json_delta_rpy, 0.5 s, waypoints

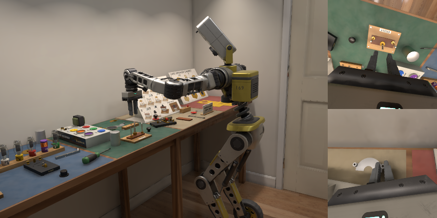R 727 -282 19, 70 15 -70, 21 -98 0, 11. L 384 487 147, -1 0 -100, 6 100 0, 26. Base. Camera -634 1678 501, 55 -81 -21, -83 -56 -4

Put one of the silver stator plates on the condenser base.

{"right": {"position": {"x": -0.3, "y": -0.4, "z": 13.1}, "rotation": {"roll": 0.0, "pitch": -0.1, "yaw": 0.0}, "grip": 0.06}, "left": {"position": {"x": 0.0, "y": -0.1, "z": 0.0}}}
